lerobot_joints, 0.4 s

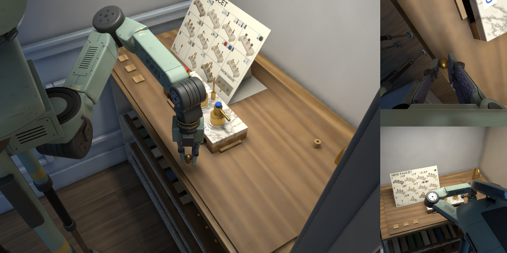R joints -51 107 78 137 70 86 -147, 521 -114 65, 0 0 -100, 86 -50 0, 19. Torso joints 615. Base. Camera 230 -636 838, 34 59 -73, 87 -50 0
{"j1.pos": -50.8, "j2.pos": 106.8, "j3.pos": 77.7, "j4.pos": 136.7, "j5.pos": 69.6, "j6.pos": 86.1, "j7.pos": -146.8, "grip.pos": 16, "t1.pos": 614.7, "forward.pos": 0.0, "left.pos": 0.0, "turn_left.pos": 0.0}

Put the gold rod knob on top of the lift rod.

{"j1.pos": -56.4, "j2.pos": 107.8, "j3.pos": 69.9, "j4.pos": 127.2, "j5.pos": 63.5, "j6.pos": 94.6, "j7.pos": -135.3, "grip.pos": 1, "t1.pos": 614.5, "forward.pos": -0.1, "left.pos": 0.0, "turn_left.pos": 0.0}
